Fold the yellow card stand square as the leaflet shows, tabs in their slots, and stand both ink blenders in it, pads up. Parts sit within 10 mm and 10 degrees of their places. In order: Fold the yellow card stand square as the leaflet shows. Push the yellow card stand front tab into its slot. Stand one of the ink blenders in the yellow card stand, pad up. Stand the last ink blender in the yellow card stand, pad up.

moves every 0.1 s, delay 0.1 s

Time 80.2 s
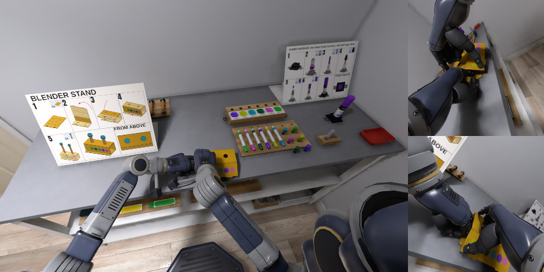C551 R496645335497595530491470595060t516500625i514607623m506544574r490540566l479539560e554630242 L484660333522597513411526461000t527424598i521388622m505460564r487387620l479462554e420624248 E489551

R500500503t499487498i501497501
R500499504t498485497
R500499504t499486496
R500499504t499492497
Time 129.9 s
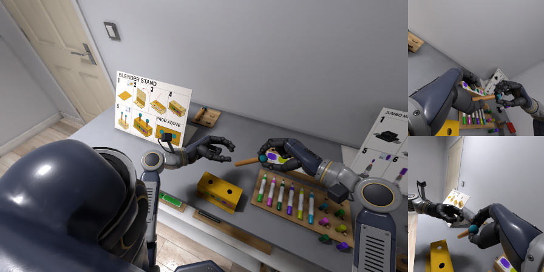C547 R545599325438573528477449583020t515529624i524564625m506564625r490543556l478542550e575625231 L520605336596509472473494404032t515477625i524430626m506430625r490460566l479461559e462630253 E536547

R478505496491500481500 L501508555497473517500
R478505495492500481500i499494498 L501507555497473517500
R477505495492500481500t500511497 L500508555497472517500
R477505495491499481500 L497510555498473517500
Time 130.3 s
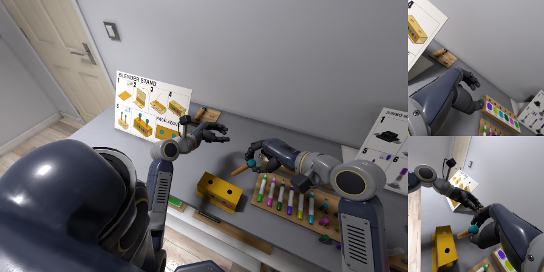C547 R536603323462591517466469589020t515529624i524563625m506564625r490543556l478542550e579620239 L520610362594533510515487402032t515477625i524430626m506430625r490460566l479461559e464632264 E536547

R477505495491499481500 L491515554498475515500
R478508496492500483500 L488519553498476514500
R480512496493500485500e497482525 L487520553497477514500e515493539
R486514496494500488500 L487520552497478514500
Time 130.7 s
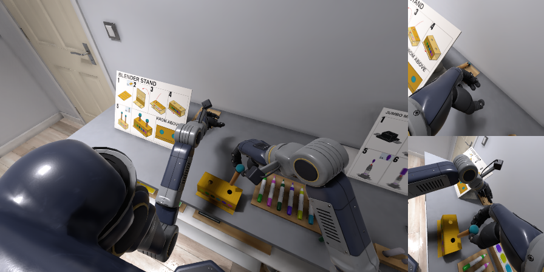C547 R527606320489599504459492591020t515529624i524563625m506564625r490543556l478542550e580611252 L515617387574554541553491416032t515477625i524430626m506430625r490460566l479461559e470631281 E536547

R494516497497500494500 L486521553498478515500
R498514498 L488522552498479514500
L488521550497479513500
L487520547497480513500
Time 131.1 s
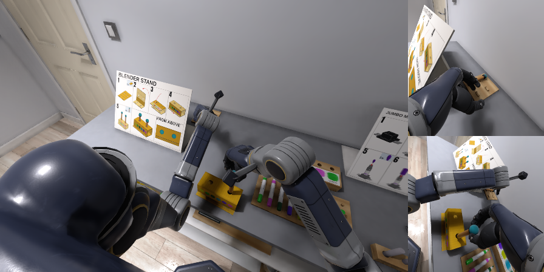C547 R524613319500600498459501591020t515529624i524563625m506564625r490543556l478542550e579610255 L508627412545569558578502438032t515477625i524430626m506430625r490460566l479461559e478625298 E536547

L482521545498484511500
L478522541499489508500
L477519531500494504500
L480514519
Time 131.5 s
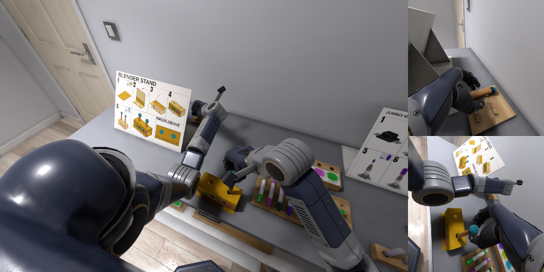C547 R523613319500600499459501591020t515529624i524563625m506564625r490543556l478542550e579610254 L498637432518576563590513458032t515477625i524430626m506430625r490460566l479461559e484614316 E536547

L489507508
hold
L501499498
Rt502511497m501494497
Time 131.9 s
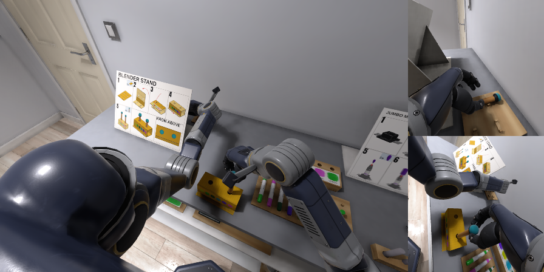C547 R524613319500600499459501591020t515529624i524563625m506564625r490543556l478542550e579610254 L493641438517576563590514459032t515477625i524430626m506430625r490460566l479461559e483611320 E536547

R500500499
L500499499
hold
L500498498
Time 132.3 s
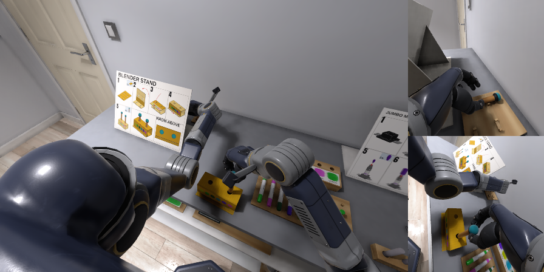C547 R523613319500600499459501591020t516528624i524563625m507564625r490543556l478542550e579610254 L493642438517576563590514459032t515477625i524430626m506430625r490460566l479461559e483611320 E536547

hold
L501498498
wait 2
R501500498 L500505498
R502502498500500501500 L500515497
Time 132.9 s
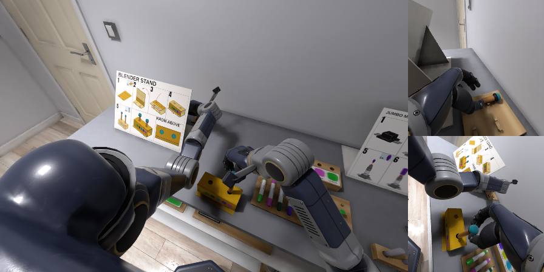C547 R523613319500600499459501591020t516528624i524563625m507564625r490543556l478542550e579610254 L493641438517576563590514459032t515477625i524430626m506430625r490460566l479461559e483611320 E536547

R502505499500500502500 L500519496499500500500
R502507499500500502500 L500516497
R502507499 L500513498
R501507499 L500511498
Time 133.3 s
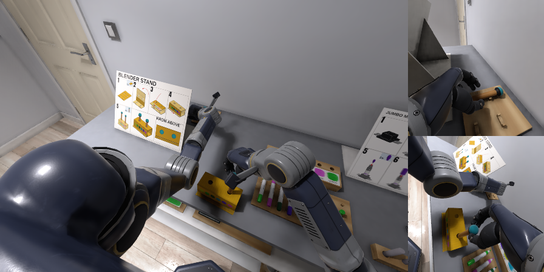C547 R524616319497600498459500591020t516528624i524563625m507564625r490543556l478542550e579612252 L493649437517576563590514459032t515477625i524430626m506430625r490460566l479461559e483611320 E536547

R500507498 L500507498
R500505498
R500502498
L500499498
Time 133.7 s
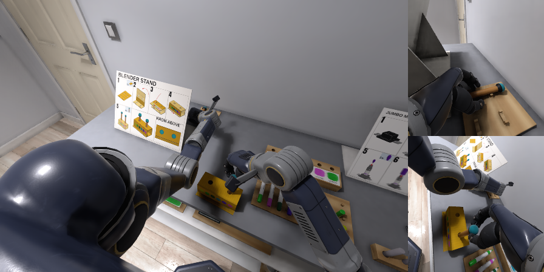C547 R524619319497600498459500591020t516528624i524563625m507564625r490543556l478542550e579613250 L493652437517576563590514459032t515477625i524430626m506430625r490460566l479461559e483611320 E536547

hold
hold
R500500499 Lt500498500i500502500
R500504499 Lt500494500i500506500m500504500
R500509498
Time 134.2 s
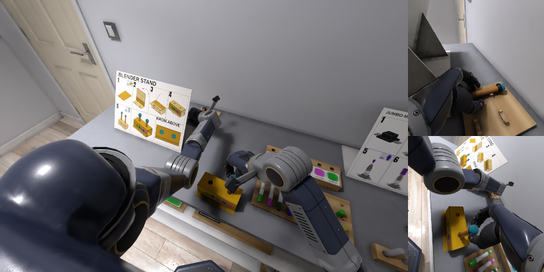C547 R524619319497600498459500591020t516528624i524563625m507564625r490543556l478542550e579614250 L493653437517576563590514459030t515476625i524431626m506430625r490460566l479461559e483611320 E536547

R501514498 Lt500494500i500506500m501504501
R501517499 L500498499t500495500i500506500m501504500
R500517499 Lt500495500i500506500m500505500
R500514498 Lt500495500i500506500m500506500
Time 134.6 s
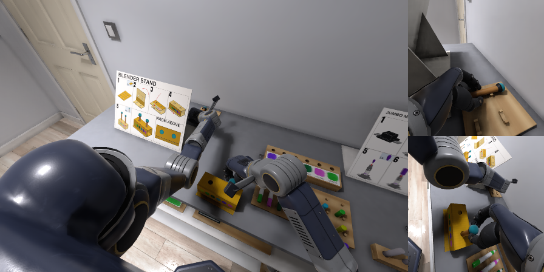C547 R524626319497600498459500591020t516528624i524563625m507564625r490543556l478542550e578617246 L493653437517576563590514459017t515469625i524439626m507435626r490460566l479461559e483610320 E536547

R500510498 Lt500495500m500505500
R500507498 Lt500500499i500501499m500505500
R500504499 Lm500506500
R501503499 Lt500493498i499505499m500502499
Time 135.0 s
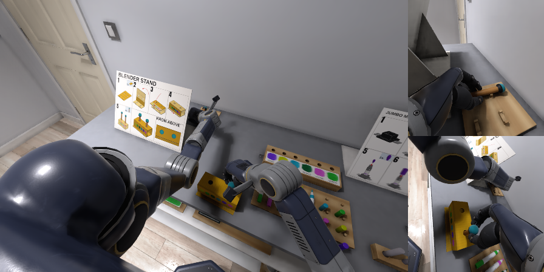C547 R524630319497600498459500591020t516528624i524563625m507564625r490543556l478542550e577619243 L493652437517576563590514459012t515468625i524441626m507441626r490460566l479461559e483610320 E536547

Lt501487497i499507499m500502498r500500498l500500498
Lr500500497l501500497
Lm499503498
Li499507497m499504498r500500497l501499497
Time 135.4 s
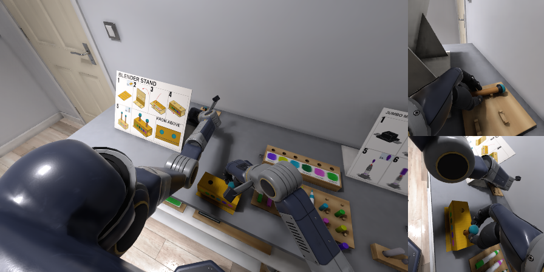C547 R524631319497600499459500591020t516528624i524563625m507564625r490543556l478542550e577619243 L493652437517576563590514459010t515466625i524441626m507440626r490460564l479461557e483610320 E536547

Rt501509498i499496499m499496499 Lm499505498r500500497
Rt500503500i500499500m500499500 Lm500505498l500500498
Rt500499500i500501500m500501500 Li498507498r500500497l500500498
Rt500498500i500502500m501502500 Lt501489497l500500498
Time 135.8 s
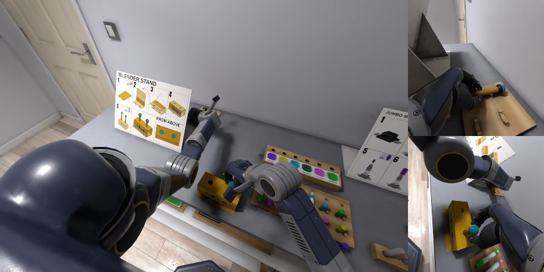C547 R524631319497600499459500591021t516528625i524563625m506564625r490543556l478542550e577619243 L493652437517576563590514459010t515466625i525442626m506441625r490460561l479460555e483610320 E536547

Rt500497500i500504500m500504500 Lt501488497r500499497l500499498
R500500499t500496500i500505500m500504500 Li498508498l500499498
Rt500491500i500510500m500509500r500498504l501498504
Rt500493500m500508500l500499503 Lt501488496r499499498l500499499
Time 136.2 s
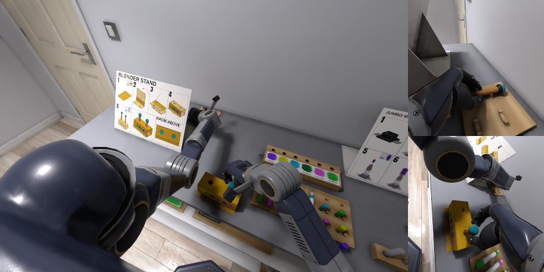C547 R524631319497600498459500591029t515524625i524568625m507568625r490543556l478542550e576619243 L493652437517576563590514459010t515466625i524442626m506441625r490459558l479459552e483610320 E536547

Rr500498507l501498506 Ll500499499
Rr500500504l500499502
Ri500501500r500500503l501498503 Lt501487496i499509497r500498499
Rr500500502l501499503 Lm500505497
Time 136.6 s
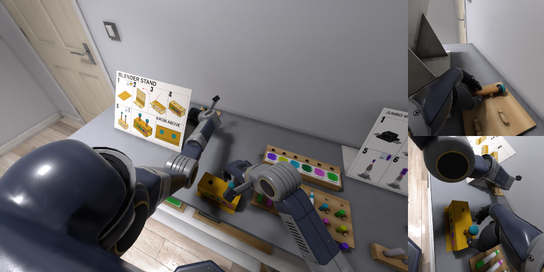C547 R524631319497600498459500591042t515518625i524575625m507575625r490541562l478540556e576619243 L493652437517576563590514459010t515466625i524442627m506441625r490458556l478458551e483610320 E536547

R500498498r500500502 L500498498
R500494498r500500502 L500493498
R500488499r500500502l500500501 L501487498
R500482499 L506477493
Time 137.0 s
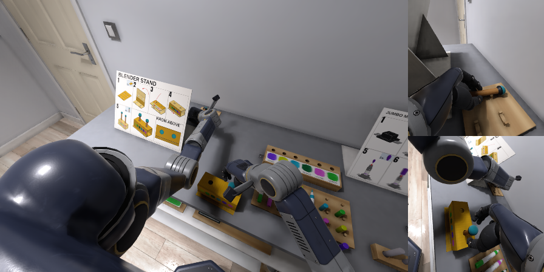C547 R524629319497600498459500591043t515518625i524576625m507575625r490541565l479539559e577619243 L493651437517576563590514459010t515466625i525442626m507441625r490457556l478458551e483611320 E536547

R500479498r500499501 L512468485
R500478498501500501500 L520462475501501499500
R502477498 L524460467501504497500
R506477498502500503500 L521468460501510493500
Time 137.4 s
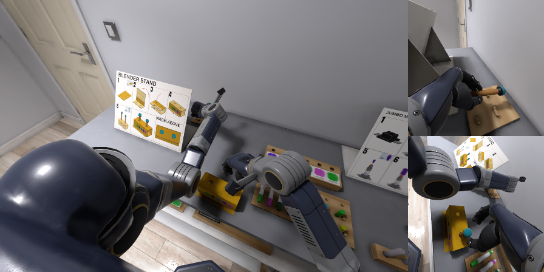C547 R524620319497600499459499591043t515518625i524576625m507575625r490540566l479538559e578616248 L500637429519576563590513458010t514466625i525442626m507440625r490457556l478458551e484614315 E536547

R511478499503500505500e509495500 L515478457502516490500t503487496i497508497m499506498
R517476499504500508500e511498494 L513482452503521487500
R524472499506500512500e511503487 L514482448503525485500
R529471499507500514500 L514482445504526484500
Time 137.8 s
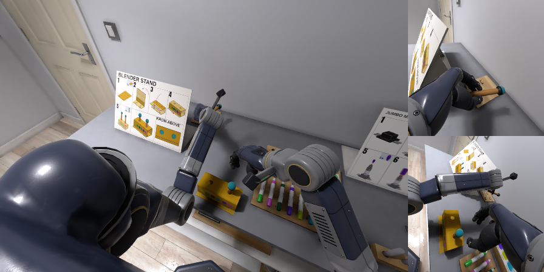C547 R530610320487599504460490591043t515518625i524576625m507575625r490540566l479538559e581614248 L508627410547568556577500436010t515466625i524442626m506441625r490457556l478458551e479625299 E536547

R531471499508500515500 L515482444504526483500
R531471499508500515500 L515483445503527483500
R530471499508500514500 L515484446504527483500
R529472499508500514500 L516487445504527483500
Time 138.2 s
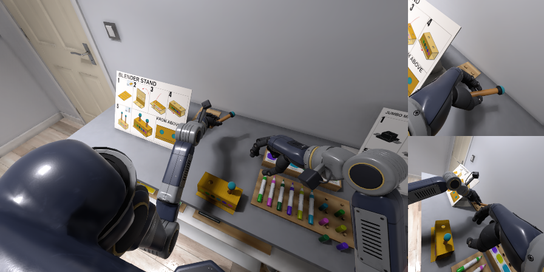C547 R543596320465592516464471589043t515518625i524576625m507575625r490540566l479538559e585616242 L516619385580550534544489411010t515466625i524442626m506441625r490457556l478458551e469631281 E536547

R529472500507500515500 L517492445503528483500
R525477501506500514500 L517494445503528482500
R517486502506501511500 L518494445504527482500
R506497503504501507500 L518494445504527482500
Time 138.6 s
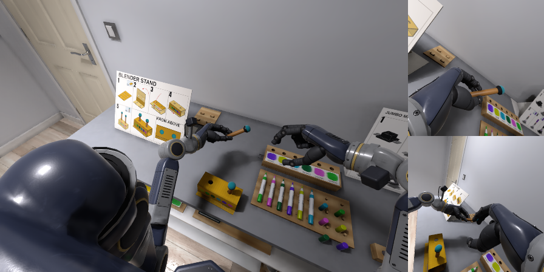C547 R554585321446580526472455585043t515518625i524576625m507575625r490540566l479538559e586616239 L525614360597526499502488401010t515466625i524442626m506441625r490457556l478458551e464632265 E536547

R495508504502500503500 L518494445503528482500
R492509503 L516495452503525484500
L512496464502519487500
R499500500 L508498478501511492500
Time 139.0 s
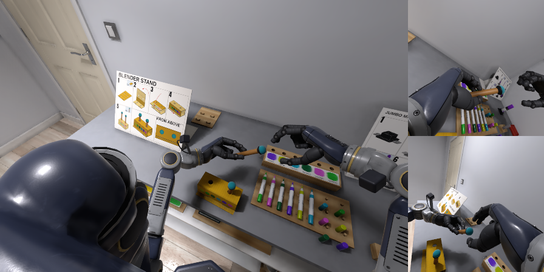C547 R553587323443577528475451583043t515518625i524576625m507575625r490540566l479538559e584619237 L532611336593504463463498407010t515466625i524442626m506441625r490457556l478458551e462631257 E536547

L503500491
R499500499 L500500497
L499500499500501500500
hold
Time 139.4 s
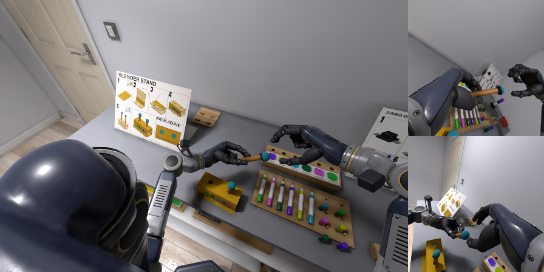C547 R553587323443577528475451583043t515518625i524576625m507575625r490540566l479538559e584619237 L534611332590500457457500410010t515466625i524442626m506441625r490457556l478458551e461630256 E536547

hold
R499504498502500502500
R497510497504501505500
R494514497505501505500
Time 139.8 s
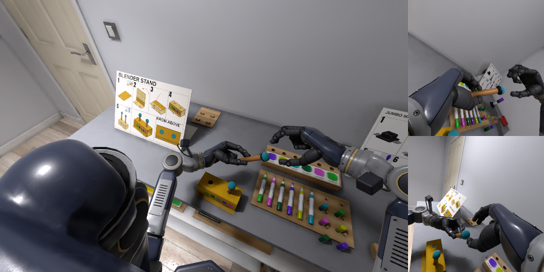C547 R552589323441575530476449582043t515518625i524576625m507575625r490540566l479538559e583620236 L534611332590500457457500410010t515466625i524442626m506441625r490457556l478458551e461630256 E536547

R492515499505501504500
R491513501503501503500
R491511503
R492509503
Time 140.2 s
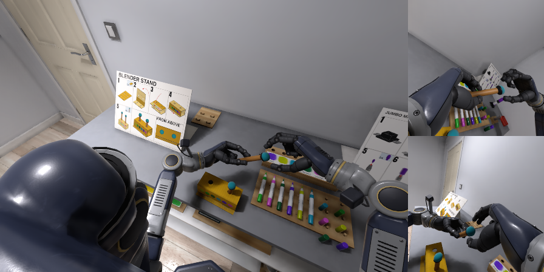C547 R549595324437570534480443580043t515518625i524576625m507575625r490540566l479538559e575625230 L534611332590500457457500410010t515466625i524442626m506441625r490457556l478458551e461630257 E536547

R494506502
R496503501
hold
hold
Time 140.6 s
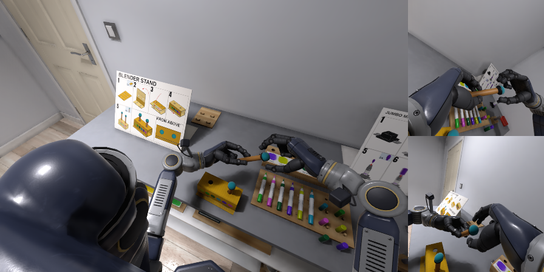C547 R547597325438570534480443580043t515518625i524576625m507575625r490540566l479538559e573626229 L534611332590500457457500410010t515466625i524442626m506441625r490457556l478458551e461630256 E536547

R500499499501500500500t500501500
Rt500506500i500496501m499496501
hold
Ri500495500m500495500
Rt500505500i500493500m500494500
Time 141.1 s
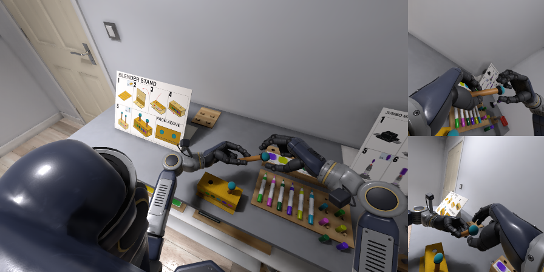C547 R547597325437570535480443579036t515522625i524573626m506573626r490540566l479538559e573626229 L534611332590500457457500410010t515466625i524442626m506441625r490457556l478458551e461630257 E536547

Rt500504500i500493500m500494500
Rt500505500i500494500m500495500
Rt499505500i500493500m500494500
Rt499505500i500493500m500494500
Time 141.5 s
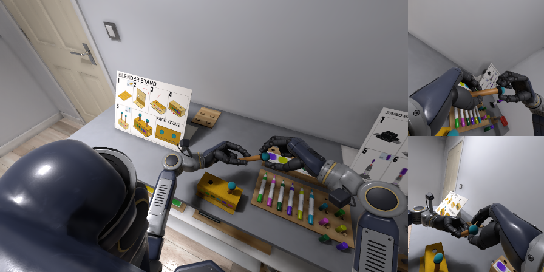C547 R547597325437570535480443579024t516526625i524565626m506566626r490540566l479538559e573626229 L534611332590500457457500410010t515466625i524442626m506441625r490457556l478458551e461630256 E536547

Rt500501499i500498499m500499499
Rt501506498i499498498m500498498l500501500
Rt501512497i499497498m500497498r500500497l500501498 Li499510496m500505498
Rt501514496i499495498m500495498l501500497
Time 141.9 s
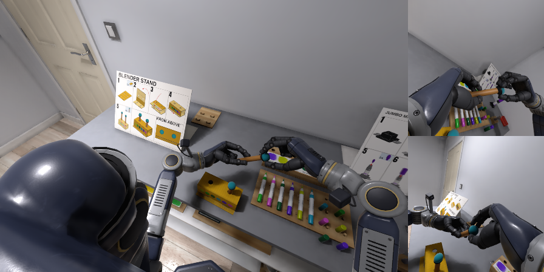C547 R547597325437570535480443579022t515527625i524563625m506564625r490540566l479539559e573626229 L534611332590500457457500410010t515466625i524442626m506441625r490457556l478458551e461630256 E536547

Rt501512497r500500497l501501497
Ri499494499m500494498r500500497l501501498
Rr500500497l501501498
Rl500500498
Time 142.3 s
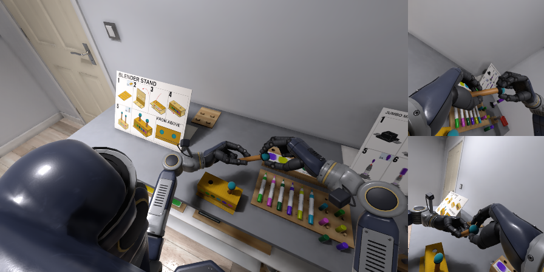C547 R547597325437570535480443579020t515529624i524563625m506565625r490540562l479540556e573626229 L534611332590500457457500410010t515466625i525442626m506441625r490457556l478458551e461630256 E536547

Ri499494498r500500497l500500498 Li497509497m500504498
Lt501494499i499504499m500502500
Rr500501497l500501498 Lt500501500i501500500m500499500
Lt500502500i501499500m500498500
Lt500503500i500497500m500497500
Rr500501499l500501499 Lt500503500i500496500m500496500
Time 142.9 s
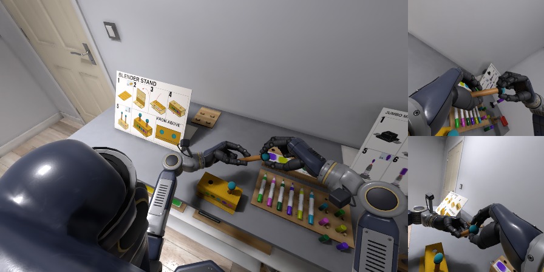C547 R547597325437570535480443579020t515529624i524563625m506564625r490541558l479541552e573626229 L534611332590500457457500410013t515468625i526441626m506440625r490457556l478458551e461630256 E536547

Lt500507500i499490500m500492500r500502502l500501502
Lt500507500i499490500m500492500r500501504l500501503
Rt502511497r499501499l500500499 Lt500505499i499493499r500502507l501503504
Ll501501505
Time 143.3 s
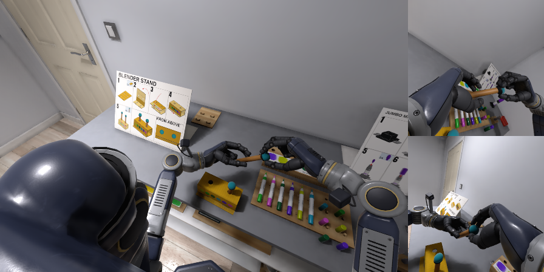C547 R547597325438570535480443579020t515529624i524563625m506564625r490541557l478542551e573626229 L534611332590500457457500410027t515474625i525433626m507433625r490458558l478459552e461630256 E536547

Lr500500504
Lr500500502l500500503
Lr500500502
L496496501l500500502
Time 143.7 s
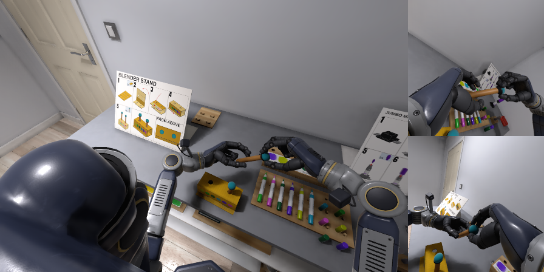C547 R547597325438570535480443579020t516529624i524563625m506564625r490542556l478542551e573626229 L534611332590500457457500410031t515476624i524430625m507430625r490459563l479461557e461630256 E536547

L491491503r500500502
L483487499r500501501
L475484490r500501501
R492499499498499497500 L467484486
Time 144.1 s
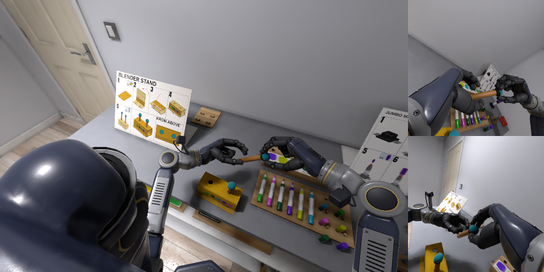C547 R547597325437570535480443579020t516529624i524563625m506564625r490542556l478542551e573626229 L530607333590500457457500410031t515476624i524430625m507430625r490459566l478461559e462631257 E536547

R481499501495499492500 L462485489
R470498504492500486500 L458487503
R461498505490500482500 L455488521
R456498506489500480500 L453489532
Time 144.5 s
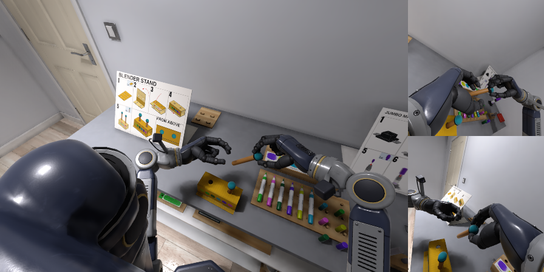C547 R539597326446579529473451583020t516529624i524563625m506564625r490542556l478542551e576623235 L513601331591500457457500409031t515476624i524430625m507430625r490460566l478461559e464631257 E536547

R455498507489500479500 L453489534
R456498506489500479500 L459489528
R456498504489500479500 L469491520
R459501503491501481500 L482494511
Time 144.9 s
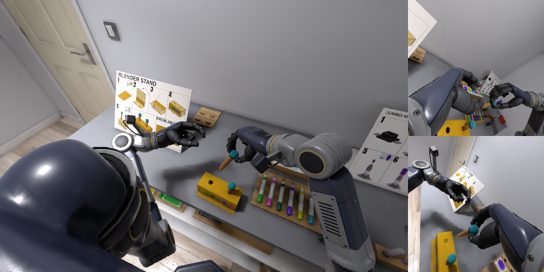C547 R521598328474596513461477589020t516529624i524563625m506564625r490542556l478542551e578610255 L494597344590500457457500410031t515476624i524430625m507430625r490460566l478461559e467631279 E536547

R464506503492501484500e479468535 L494497503
R476517501494500489500 Le496500500
R490530500497500495500
R498533499499500499500
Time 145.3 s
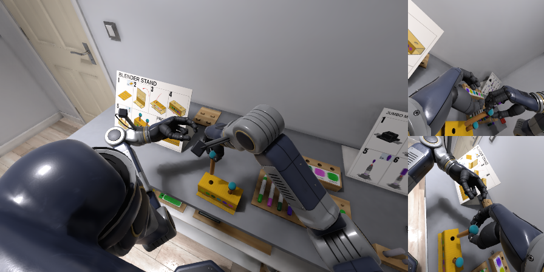C547 R507601329499600501459499591020t516529624i524563625m506564625r490542556l478542551e570597270 L489595347590500457457500410031t515476624i524430625m507430625r490460566l478461559e467631285 E536547

R500527498
R500516498
R500506499
hold
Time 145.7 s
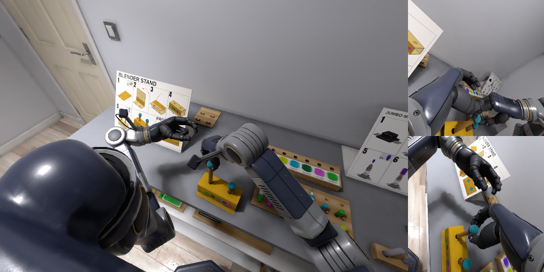C547 R506613329500600499459500591020t516529624i524563625m506564625r490542556l478542551e570603266 L489595347590500457457500410031t515476624i524430625m507430625r490460566l478461559e466631285 E536547

hold
Rt500511497r500501500
hold
hold
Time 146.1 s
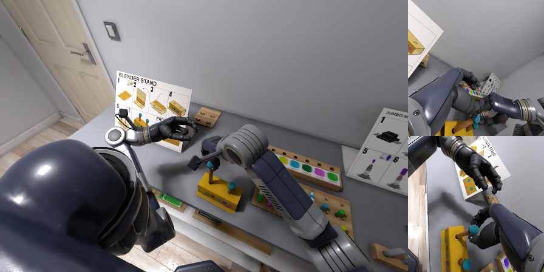C547 R506614330500600500459500591020t516529624i524563625m506564625r490542556l478542551e570604265 L489595347590500457457501410031t515476624i524430625m507430625r490460566l478461559e466631285 E536547

R501499498
hold
hold
hold
R501501498
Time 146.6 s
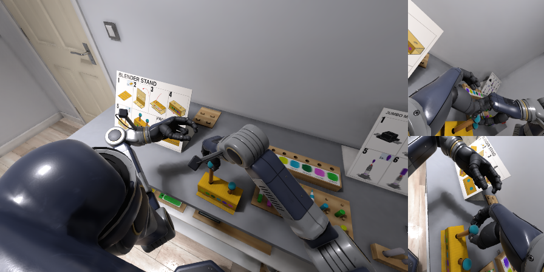C547 R506614329500600500459500591020t515529624i524563625m506564625r490543556l478542551e570604265 L489595347590500457457501410031t515476624i524430625m507430625r490460566l478461559e466631285 E536547

R502504498501500501500
R502506498501500502500
R501506498501500502500
R501507498
